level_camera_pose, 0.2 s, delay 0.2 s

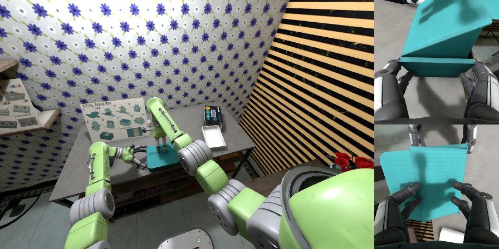R -151 602 437, -2 98 -18, -24 17 95, 64, tips 19 -40 146, 18 40 147, -18 40 147, -18 -42 146. L -251 698 413, 76 61 20, 25 0 -97, 126, tips 18 74 146, 18 -69 146, -18 -60 148, -18 61 148. Base. Camera 1566, 0 70 71, 100 0 0
R462650359498598482476517595064t500500500i500500500m500500500r500500500 L437675353576561520525500403126t500500500i500500500m500500500r500500500 B500500500

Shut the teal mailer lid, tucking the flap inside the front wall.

R463648359498598483474516595075t500494500i500506500m500506500r500504500 L437675353576561520525500403112t500487504i500525505m500520502r500480502
